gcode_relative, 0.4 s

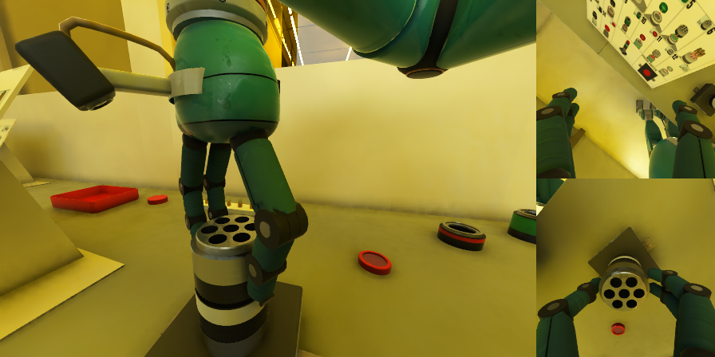R 321 -63 105, 0 0 -100, 96 26 0, 61, tips 0 -40 145, 12 38 147, -12 38 147. L 361 329 308, 24 0 -97, 0 -100 0, 126, tips 0 75 145, 12 -74 147, -12 -74 147. Base. Camera 191 -38 193, 89 -39 -22, -40 -91 0

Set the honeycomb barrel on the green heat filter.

T1 G91 G1 X0.3 Y0.1 Z0.2 A0.1 B0.0 C45.6 S60.8
